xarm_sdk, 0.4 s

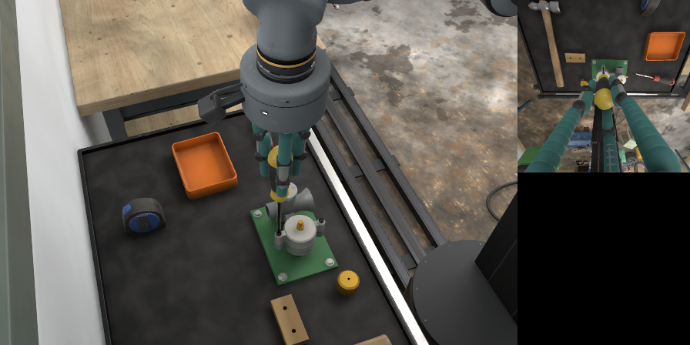R 689 33 1204, 1 -2 -100, 69 -72 2, 31. Base. Camera 850 456 1775, -18 -60 -78, -95 32 -2
arm.set_servo_cartesian([688.9, 32.8, 1203.8, 178.8, 0.7, 43.6])
arm.set_gripper_position(206)
base.move(0.0, 0.0, 0.0)

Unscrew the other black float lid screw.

arm.set_servo_cartesian([688.1, 31.4, 1201.9, 179.0, 0.6, 98.3])
arm.set_gripper_position(6)
